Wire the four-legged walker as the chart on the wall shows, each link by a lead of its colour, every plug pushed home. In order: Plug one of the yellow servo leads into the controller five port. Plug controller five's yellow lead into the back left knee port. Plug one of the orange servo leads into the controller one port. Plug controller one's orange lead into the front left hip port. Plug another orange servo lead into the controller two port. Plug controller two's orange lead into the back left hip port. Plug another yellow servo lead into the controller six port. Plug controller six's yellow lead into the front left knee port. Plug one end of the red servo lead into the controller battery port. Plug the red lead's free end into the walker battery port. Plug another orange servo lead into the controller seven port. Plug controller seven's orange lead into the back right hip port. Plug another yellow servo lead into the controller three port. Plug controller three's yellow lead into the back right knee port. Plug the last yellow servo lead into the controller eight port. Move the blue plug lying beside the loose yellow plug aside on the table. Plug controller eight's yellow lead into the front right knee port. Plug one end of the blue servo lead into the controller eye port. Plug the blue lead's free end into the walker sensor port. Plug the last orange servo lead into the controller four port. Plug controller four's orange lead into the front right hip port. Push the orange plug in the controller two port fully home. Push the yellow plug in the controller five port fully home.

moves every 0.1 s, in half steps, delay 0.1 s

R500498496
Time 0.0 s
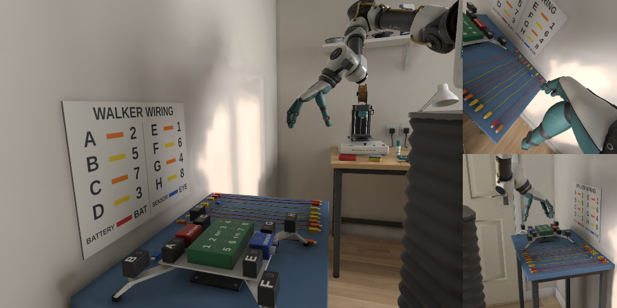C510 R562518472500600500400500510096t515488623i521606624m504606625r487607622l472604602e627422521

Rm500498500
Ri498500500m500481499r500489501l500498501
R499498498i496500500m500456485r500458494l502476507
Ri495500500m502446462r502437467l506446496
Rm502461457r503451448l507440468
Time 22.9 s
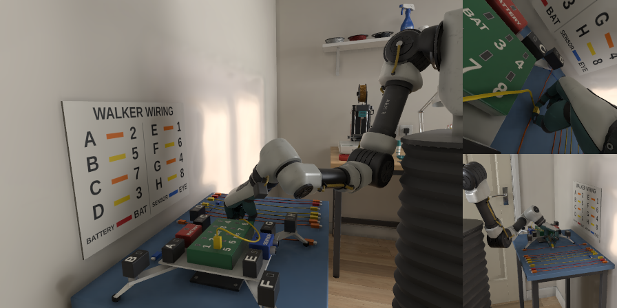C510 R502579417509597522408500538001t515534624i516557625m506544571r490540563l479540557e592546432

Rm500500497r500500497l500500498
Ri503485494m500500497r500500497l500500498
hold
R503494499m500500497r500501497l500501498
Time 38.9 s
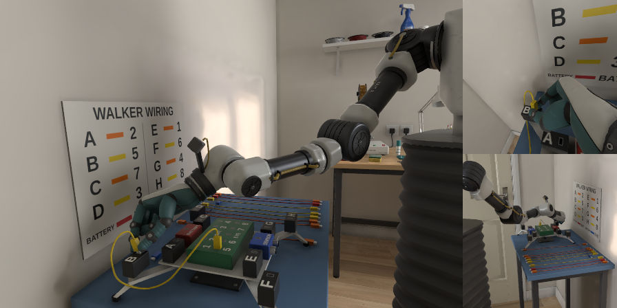C510 R455563366472569434407497536000t524538623i516557625m507545562r490543556l478542551e566524416

R508522496503478497500t491528487
hold
R510524495502496494500t490528486i507465480
hold
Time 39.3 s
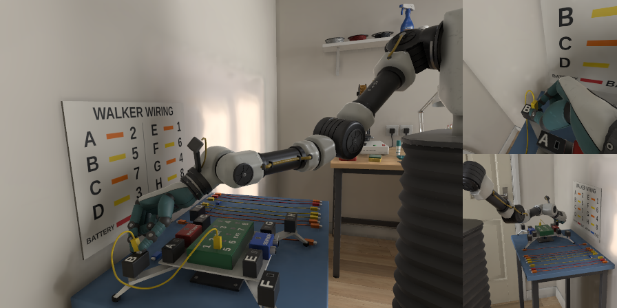C510 R454563366479570431403496525000t523538623i516557625m507545562r490543556l478542551e564523418

Rt497529486i507466482
hold
hold
R511524493503496497500
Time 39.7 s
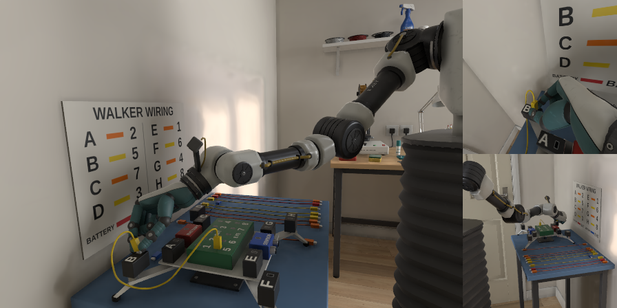C510 R454563366480570431403497525000t524538623i516557626m507545562r490543556l478542551e564523418

R514524492503494497500
R514524492502494494500
R512526492502496494500
hold
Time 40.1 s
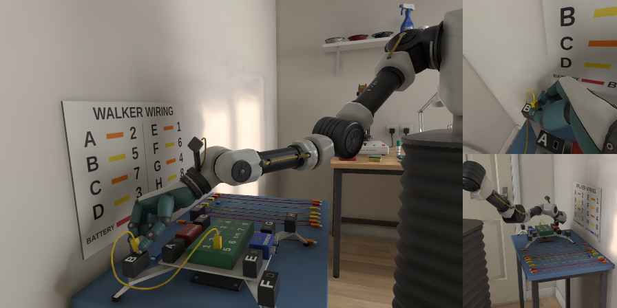C510 R455563366481570431403496522000t525539623i516558626m507545562r490543556l478542551e564523419

hold
R512526492502498494500
hold
hold
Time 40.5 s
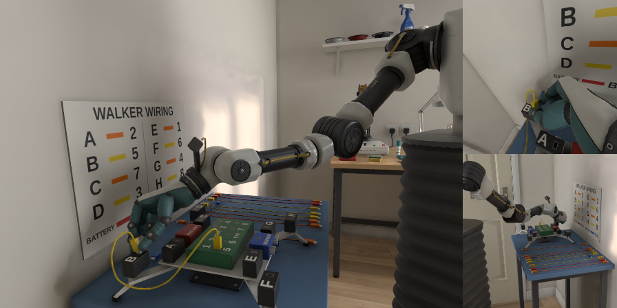C510 R455563366481570431402496522000t525539623i516558626m507545562r490543556l478542551e564523419

R514526490
R516526491
hold
R516528491
hold
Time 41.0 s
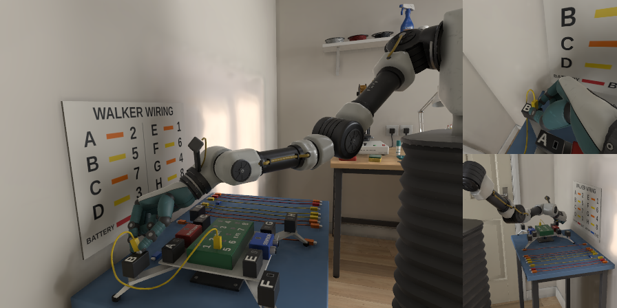C510 R455563366481570431403496522000t525540622i516558626m507545562r490543556l478542551e564523419

hold
hold
R517528489502502494500
R519528488500504494500
hold
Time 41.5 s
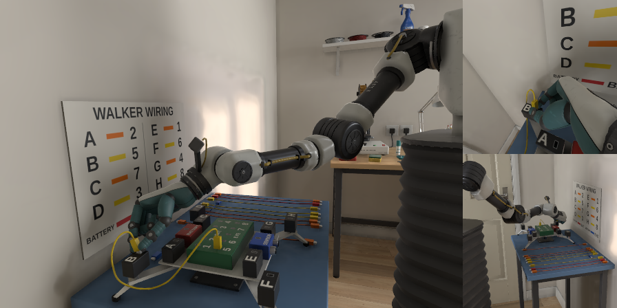C510 R455563366480570431403495524000t525540622i516559626m507545562r490543556l478542551e565524419

R517530489
R517530489
R517530489503498493500
hold
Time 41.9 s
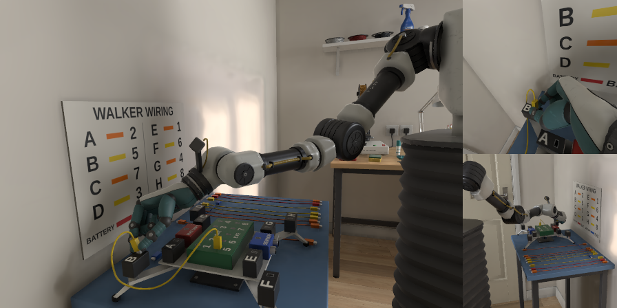C510 R455563366479569431403495524000t525541622i516559626m507545562r490543556l478542551e565524419

hold
R516516491
R514504490
R512502490
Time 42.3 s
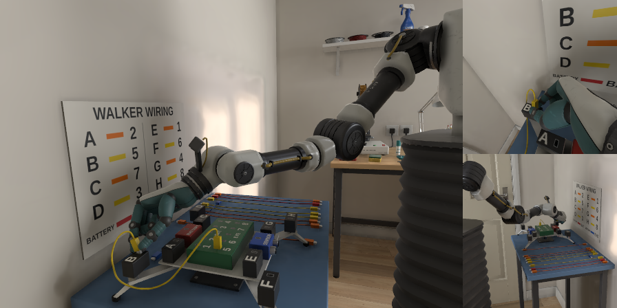C510 R455563366480570431403496524000t524541622i515560627m507545562r490543556l478542551e565524419

hold
hold
R508500495t495522489i507465482
R504496495t494518492i506469485
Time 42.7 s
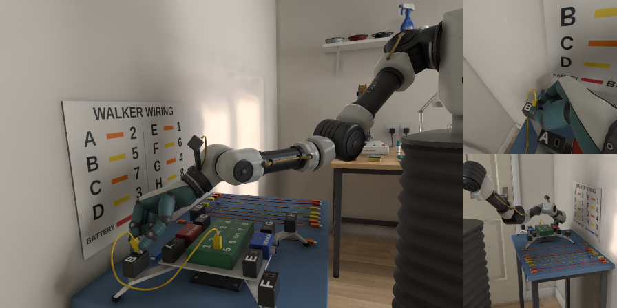C510 R455562366481571432403497524000t524542622i515560627m507545562r490543556l478542551e565524419

R503488497t494515493i506472487
R503482497t494513495i505474489
R503472497t494513495i505476490
R505466498t495512495i504478491
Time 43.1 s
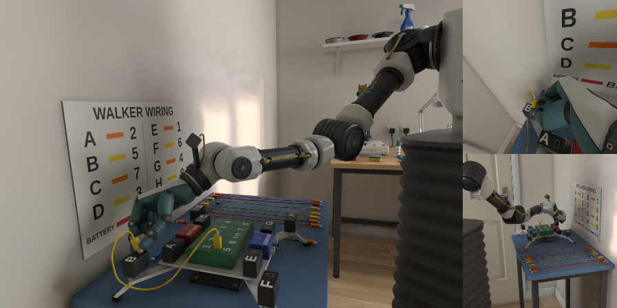C510 R455561366482571432403498523000t523539623i515559626m507545562r490543556l478542551e565524419

R504476500i504481493
R503488499t497514495i503482493
Rt498514495i503483493
Ri502483494
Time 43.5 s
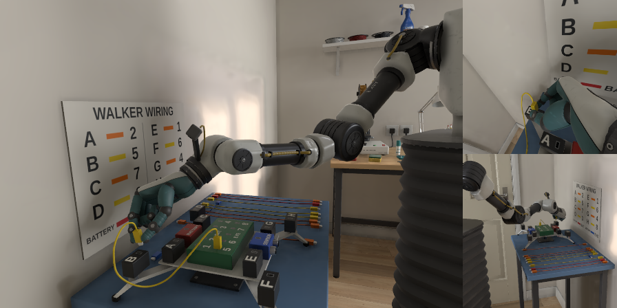C510 R455558366482571432403498523000t520537623i516558626m507545562r490543556l478542551e565524419

hold
Rt499514495i502485494
Rt500514495i503484494
Ri503485494
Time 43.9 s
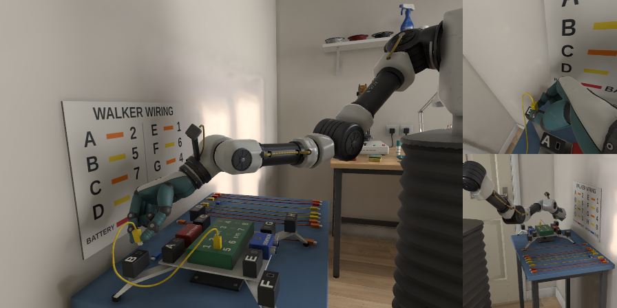C510 R455558365482571432403498523000t521536623i516558626m507545562r490543556l478542551e565524419

R503494499
R504484501
R505470504502500501500
R513454518507502498500
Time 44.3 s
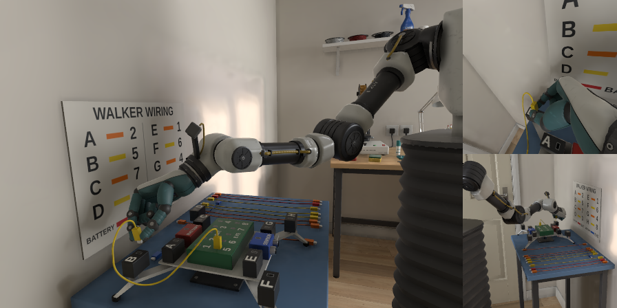C510 R455556366482571432403498523000t521536623i516558626m507545562r490543556l478542551e565524419

R524446533512502496500t501515495i502485495
R539456555520504493500
R551476570525504490500
R558494579529504490500
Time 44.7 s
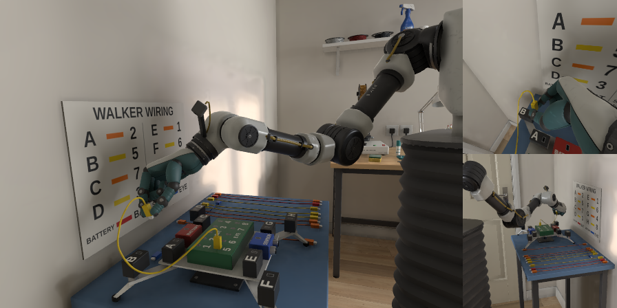C510 R462548376484579441403499526000t523538623i516559626m507545562r490543556l478542551e568530425

R560506580532504489500
R562514574535504487500
R561518570535504486500
R561520566535506486500
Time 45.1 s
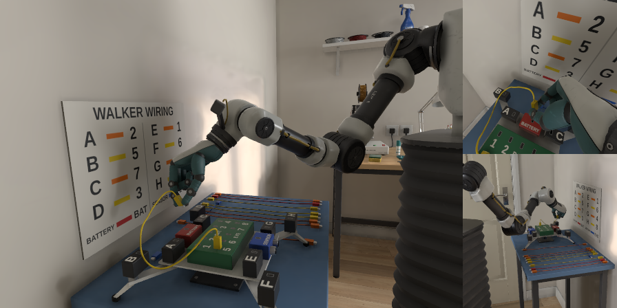C510 R472550390488590459404500529000t524538623i516559626m507545562r490543556l478542551e572534431

R562520564537506486500
R565522561537506486500
R564524556535508487500
R568530553535508487500
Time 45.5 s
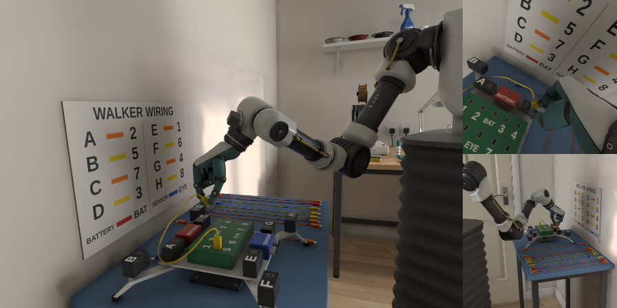C510 R485555404495598482406501533000t524538623i516559626m507545562r490543556l478542551e577539435

R570538552535508486500
R570550546535508487500
R566562540533508487500
R549568523528506489500
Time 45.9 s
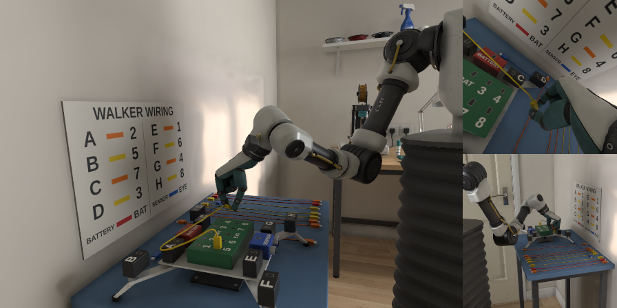C510 R498564415503600505408501539000t524539623i516559626m507545562r490543556l478542551e586544436

R533568510522506491500
R520560499515504495500
R512548496510502497500
R504528495t492505498i502488495
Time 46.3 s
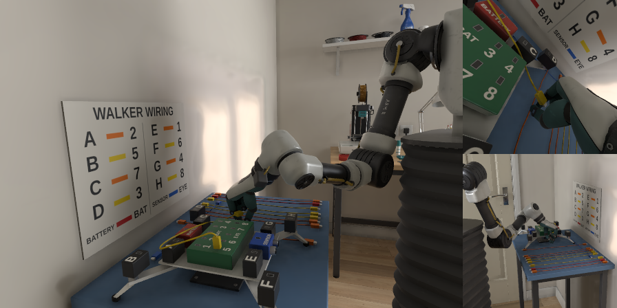C510 R504577417509598518409500542000t525545621i517551624m507545562r490543556l478542551e592546433

R500514494
Rt491495503i500500501m500498512r500497510l501497509
hold
Ri500499501
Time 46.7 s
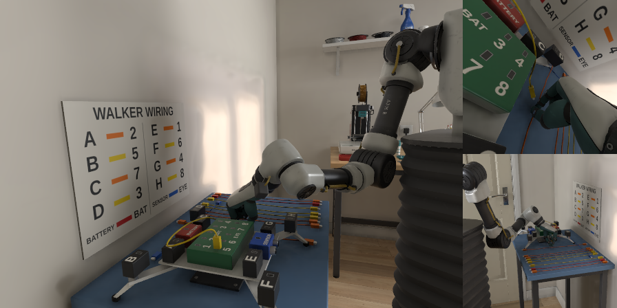C510 R504580416509598519409500542000t521542623i516553625m507543569r490541561l479540556e593547432

Rt496502501
Rt499502500i501497499
Rt500510497i502490496m500500498r500500499l500500498
Rt501514494i503485494m500500497r500500497l501500497
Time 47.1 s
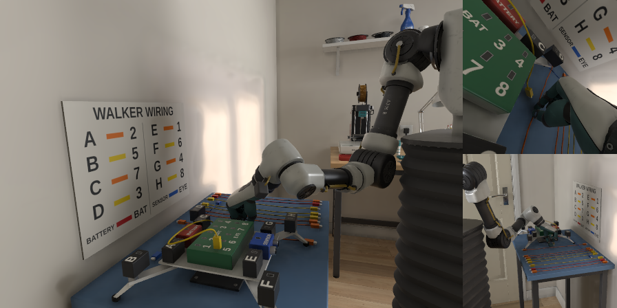C510 R504580416509598519409500542000t516540625i517552626m507543574r490540566l479539560e593547432

Rt500511496i501489496r500500498l501500498
Rt500502498i500497498m499500500l501500500
Rt500492500i498508500m500500502r500500502l500500502
Rt499488500i498514501m500500503
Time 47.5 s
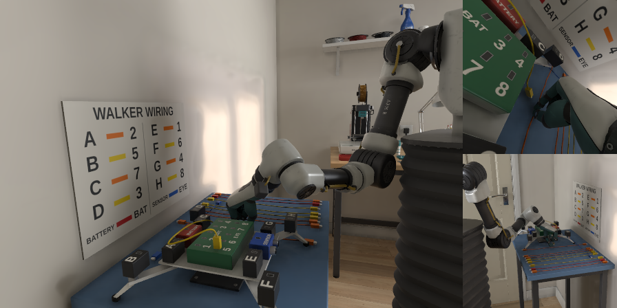C510 R504580416509598519409500542000t515540624i517552625m506543572r490540564l479539558e593547432

Rt499489501i498512501r500500502
hold
Rt500498500
hold
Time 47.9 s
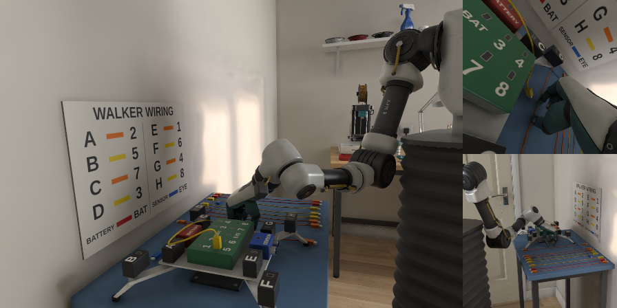C510 R504580416509598519409500542010t514529624i515564626m506543575r490540566l479539559e593547432

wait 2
R503492499
R503482499
R499462497499502504500
R494434493496510511500
R485420484493516519500
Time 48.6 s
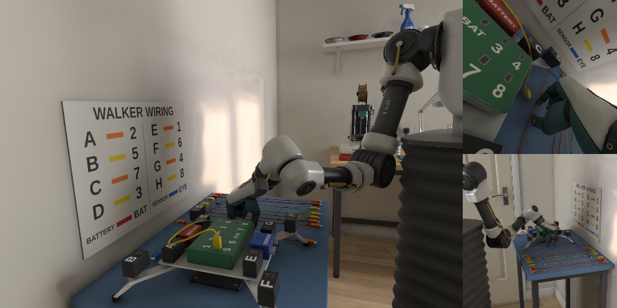C510 R503576416507598518410499543010t515529624i515565626m506543575r490540566l479539559e592546431

R468430467492520522500
R459456461492518521500
R470492472495510513500
R490514488
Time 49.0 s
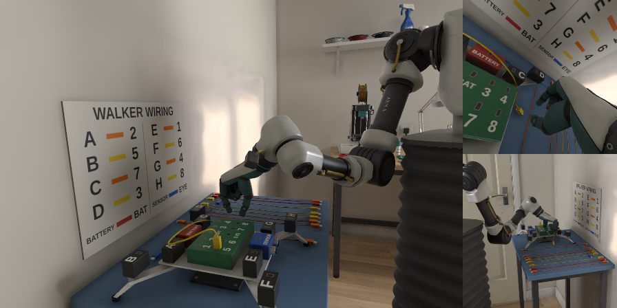C510 R497564410496599513416490554010t515529624i515565626m506543575r490540566l479539559e588543425

R499512497
R503502499
hold
hold
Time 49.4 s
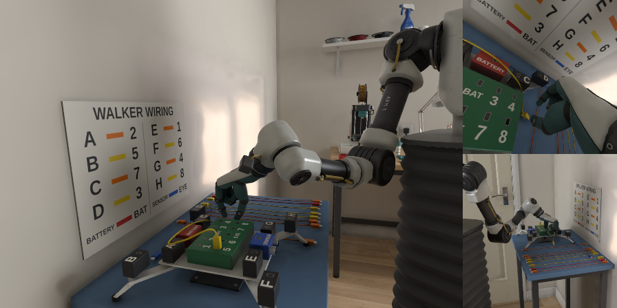C510 R495567409494599512417488555010t515529624i515565626m506543575r490540566l479539559e588543424

R504524501496500505500
R504548506490500509500
R506556507490500509500
R502538505
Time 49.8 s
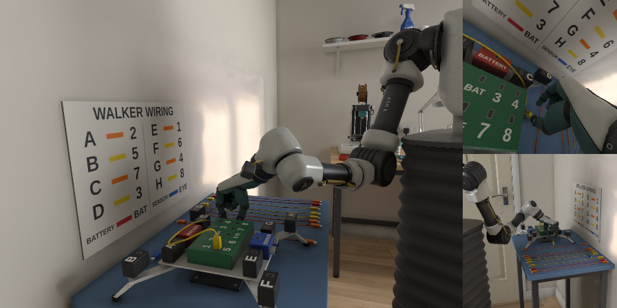C510 R496572409492599510417488555010t515529624i515565626m506543575r490540566l479539559e590544426

R502526501
R501516498
R503508499
hold
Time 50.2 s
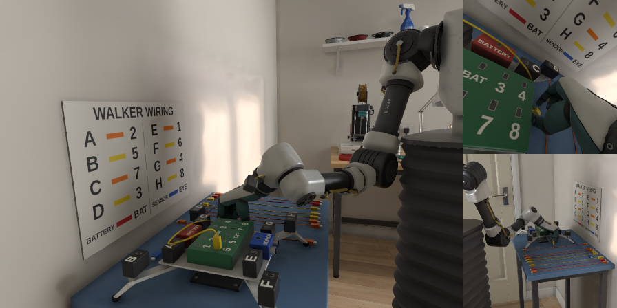C510 R495579409489599507418487555010t515529624i515565626m506543575r490540566l479539559e592546428

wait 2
Rt501501500
hold
Rt500505500i500494500
hold
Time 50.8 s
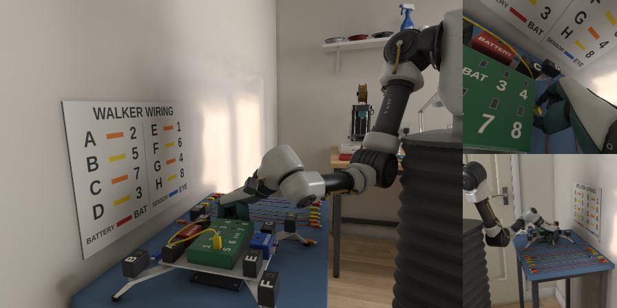C510 R495579409489599507418487555007t515531624i515563626m506543575r490540566l479539559e593546428

Ri501493499
Rt500503500i501493499
Rt500503500i501495500
Rt500499500i500498500
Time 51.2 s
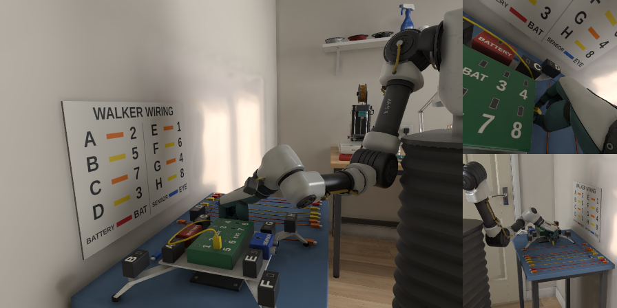C510 R495579410489599507418487555000t515534624i516556626m506543575r490540566l479539559e593546428

Rt501505498i501495498m500500499r500500499
Rt502511496i502489495m500500497r500500497l500500498
Rt502516495i503486494l501500497
Ri502487494m500500497r500500497
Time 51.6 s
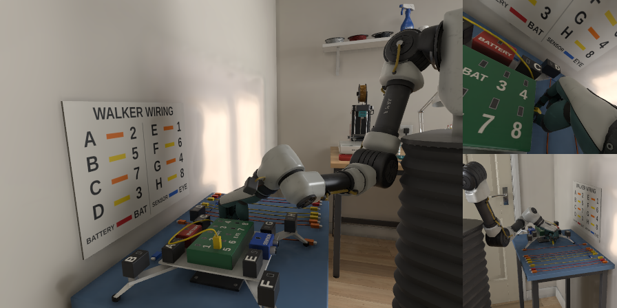C510 R495579409489599507418487555000t515535624i517554625m506543573r490540564l479539558e593546428

Rm500500497r500500497l501501497
Ri501486494m500500497
Rm500500497r500500497l500500498
Rm500500497l500500498
R502490501m500500497r500501497l500500498
